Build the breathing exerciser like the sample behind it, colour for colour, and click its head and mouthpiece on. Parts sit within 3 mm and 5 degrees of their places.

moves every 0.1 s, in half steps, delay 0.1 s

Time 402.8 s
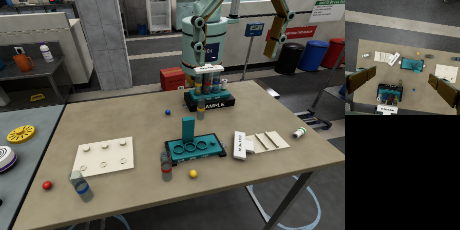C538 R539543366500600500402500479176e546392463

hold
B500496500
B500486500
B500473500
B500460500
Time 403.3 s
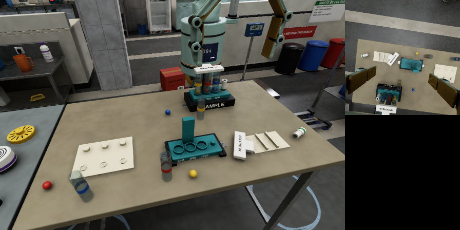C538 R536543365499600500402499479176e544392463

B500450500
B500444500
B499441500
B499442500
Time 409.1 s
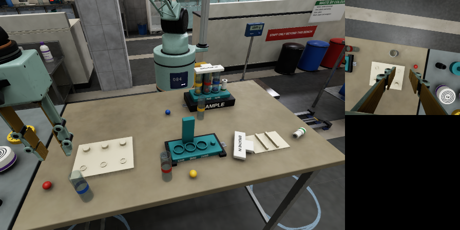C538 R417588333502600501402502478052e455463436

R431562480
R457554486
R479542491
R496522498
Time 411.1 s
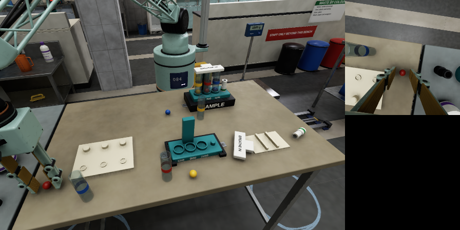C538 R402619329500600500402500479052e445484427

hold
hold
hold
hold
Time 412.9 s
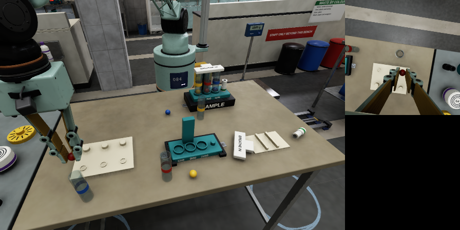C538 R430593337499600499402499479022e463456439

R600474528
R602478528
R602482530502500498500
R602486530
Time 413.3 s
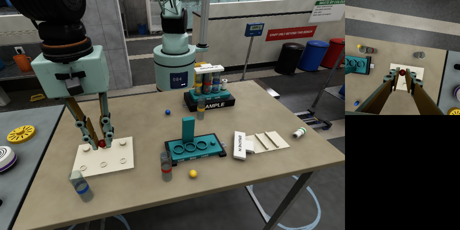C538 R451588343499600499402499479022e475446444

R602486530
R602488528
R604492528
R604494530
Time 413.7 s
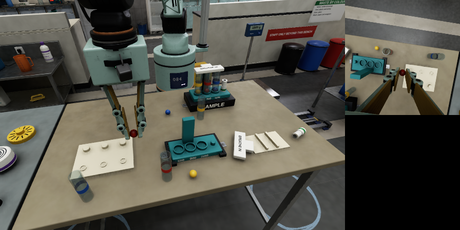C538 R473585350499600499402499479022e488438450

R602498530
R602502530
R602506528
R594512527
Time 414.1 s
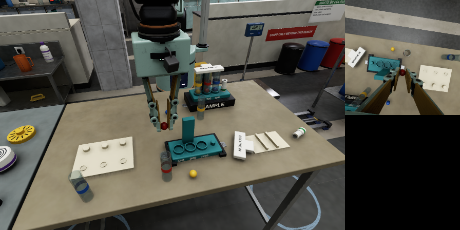C538 R495584356499600499402499479022e499433454

R579520521
R553530515
R529538508
R510556501
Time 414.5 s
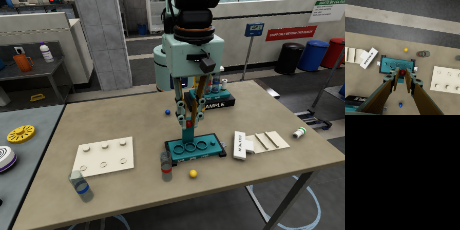C538 R512588361499600499402498479022e508432455

R502566500
R500558498
R500540502
R500520502
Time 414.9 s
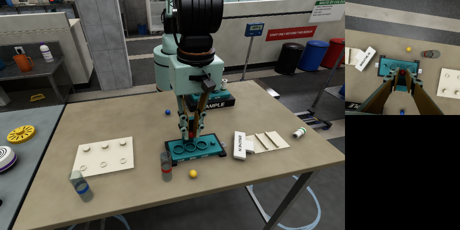C538 R513600361500600500402500479022e509438449

hold
hold
hold
R500514498
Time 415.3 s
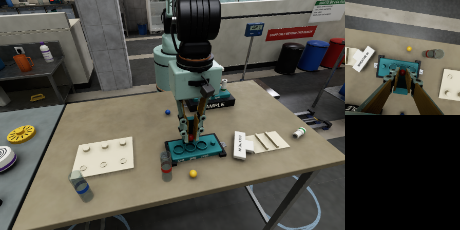C538 R513603361500600500402500479022e509438448

R502528498
R502538498
R502536500
R500526500
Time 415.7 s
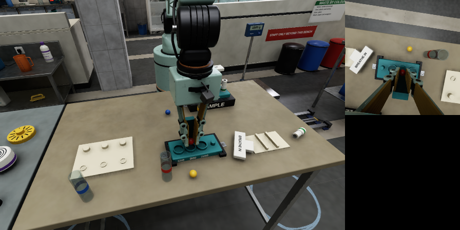C538 R513608361500600500402500479022e509441446

R500516500500500500510
hold
R500504500
hold
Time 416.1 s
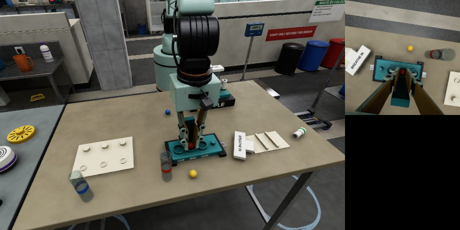C538 R513612361500600500402500479029e509443444

hold
R500500500
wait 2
R500480500500500500527
R500456500
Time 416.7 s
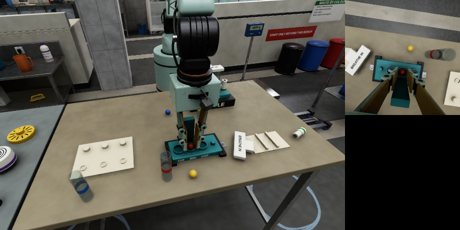C538 R513612361500600500402500479033e509443444

R498428498500498500500
R493416488500494500500
R476416471500486500500
R459426450500476500500
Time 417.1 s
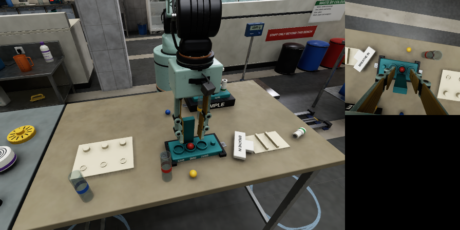C538 R513599360500600500403500477060e508437450

R442444431502468500500
R435460422502464500500
R437478422500464500500
R444490431498466500500
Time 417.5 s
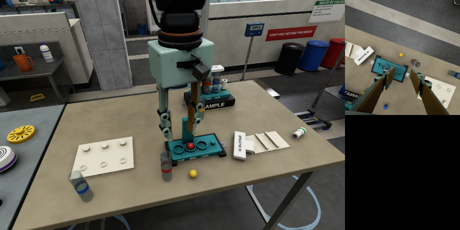C538 R502585347500600501410501457059e502439448

R459504452498476502500
R476512471498484502500
R491510488
hold
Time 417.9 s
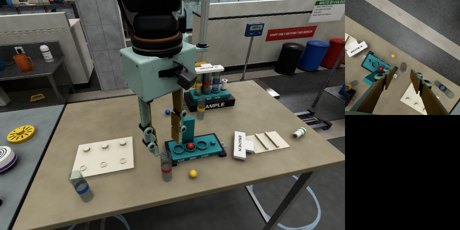C538 R493585337501600501420501440059e497446441

hold
hold
hold
R500500500
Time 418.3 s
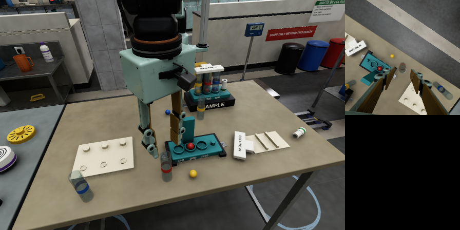C538 R493585336500600500420500440059e497446441

R500510500
R500526498
R500546498
R500562498
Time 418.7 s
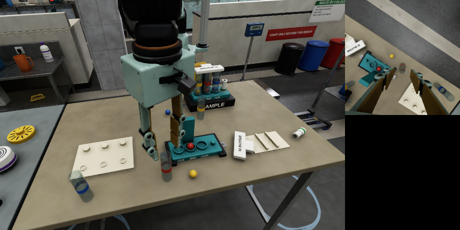C538 R493589336500600500420500440059e497447440

R500568500
R500568498
R500560500
R500546500
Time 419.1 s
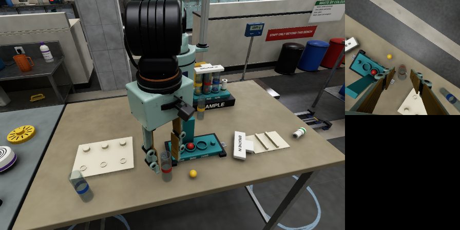C538 R493603336500600501420500440059e497453435

R500526502
R500510500
hold
hold
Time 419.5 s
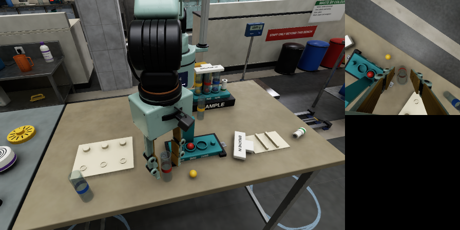C538 R493608336500600500420500440060e497456432

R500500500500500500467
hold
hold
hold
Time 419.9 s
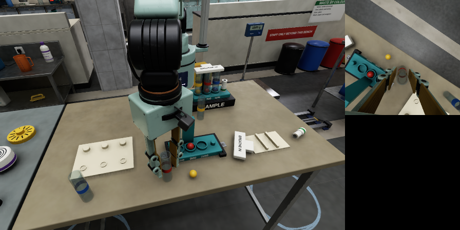C538 R493608336500600500420500440039e497456433

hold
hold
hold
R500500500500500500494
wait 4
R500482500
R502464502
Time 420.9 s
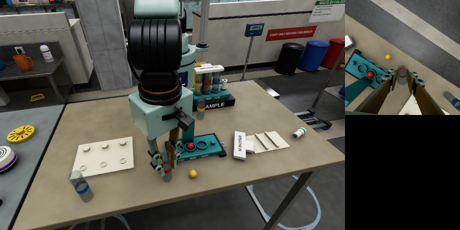C538 R493608336500600500420500440030e497456433

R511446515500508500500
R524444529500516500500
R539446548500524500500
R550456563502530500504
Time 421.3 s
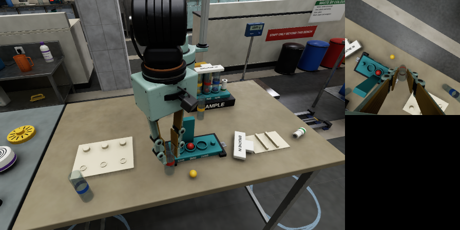C538 R496597340500600499416500446031e499449438

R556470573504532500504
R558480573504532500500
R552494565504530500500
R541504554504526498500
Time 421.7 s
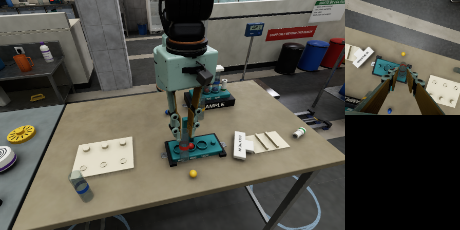C538 R508591355499600498405499468030e505437450

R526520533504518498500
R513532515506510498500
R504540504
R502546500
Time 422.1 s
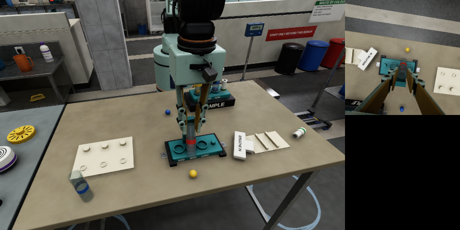C538 R513594361498600499402498479031e509434453

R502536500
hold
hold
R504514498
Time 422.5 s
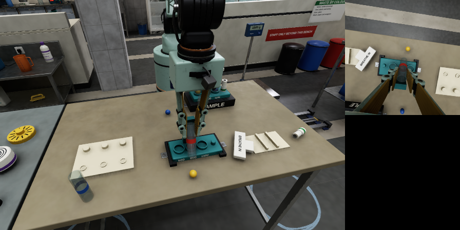C538 R513597362498600500402498480031e509436451

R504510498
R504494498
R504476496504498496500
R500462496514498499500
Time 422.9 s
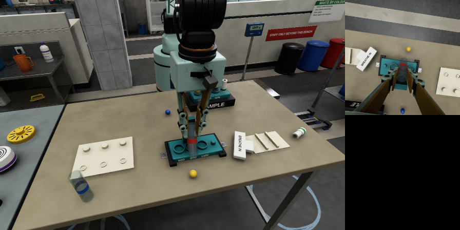C538 R514596361499600501402499479030e509436451

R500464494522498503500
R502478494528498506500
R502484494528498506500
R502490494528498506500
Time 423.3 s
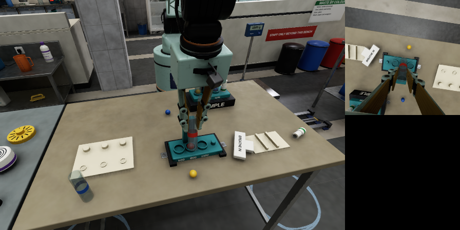C538 R514589360497599516402501478030e510440447

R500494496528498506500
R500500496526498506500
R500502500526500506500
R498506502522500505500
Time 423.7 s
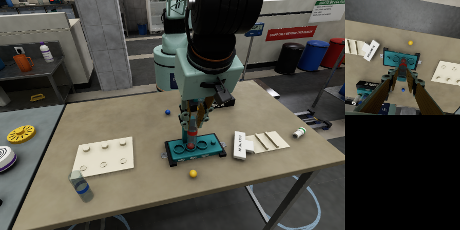C538 R514588360493594534403501477030e512452436

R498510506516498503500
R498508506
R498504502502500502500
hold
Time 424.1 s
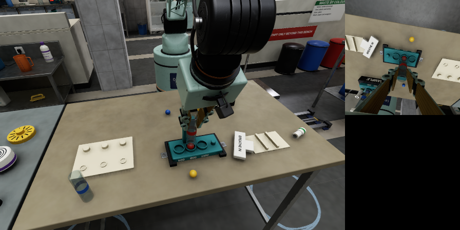C538 R514589361491590543403501477030e513460430

hold
R500506502
R500510502
R500514502
